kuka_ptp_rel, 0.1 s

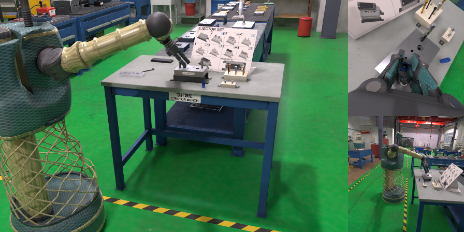R joints 121 46 54 108 67 74 100, 836 -319 111, 52 -36 -78, -58 -82 -1, 18. Torso joints 551. Base. Camera -621 -1765 706, 62 66 -42, 72 -69 -3

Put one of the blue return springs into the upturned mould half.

GRIP(56.5)
